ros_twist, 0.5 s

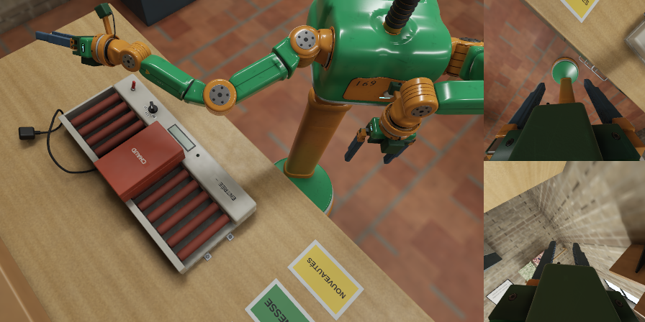R 63 -768 303, -29 -95 -10, 71 -29 65, 34. L 279 -14 210, 0 0 -100, 0 -100 0, 80. Camera 636 -312 892, -43 1 -90, -5 100 4

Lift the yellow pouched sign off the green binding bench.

right_twist: {linear: {x: 0.064, y: 0.097, z: 0.275}, angular: {x: -0.45, y: 2.31, z: -0.43}}
right_gripper: {position: 0.034}
left_twist: {linear: {x: 0.000, y: 0.000, z: 0.000}, angular: {x: 0.00, y: 0.00, z: 0.00}}
left_gripper: {position: 0.080}
